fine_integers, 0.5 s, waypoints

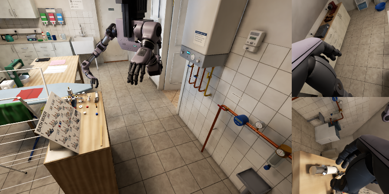R 291 -335 78, 51 34 -79, -22 94 26, 32, tips 15 23 125, 23 70 125, 5 71 125, -11 40 66, -27 37 60. L 593 425 530, 0 0 -100, -100 0 0, 96, tips 15 12 123, 26 -105 124, 5 -106 125, -16 -106 122, -40 -102 103. Base. Camera 1106 770 831, -72 -41 -57, -51 86 3
29056,-33488,7836,-1908,25297,4320,3238,1479,2324,12454,2258,7038,12525,500,7085,12544,-1132,4025,6610,-2697,3732,5987,59257,42472,52983,22214,-22214,4,9600,1504,1200,12308,2592,-10543,12443,500,-10619,12530,-1612,-10633,12168,-3972,-10202,10318,0,0,0

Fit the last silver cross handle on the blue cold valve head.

32568,-33973,7364,6250,25838,3539,6832,1476,494,12457,2439,8900,12530,500,8775,12550,-1140,4024,6620,-2730,3738,5917,59251,42478,52982,22221,-22209,3,9600,1500,1194,12310,2592,-10540,12445,500,-10616,12531,-1612,-10632,12168,-3972,-10201,10319,-14,5,0
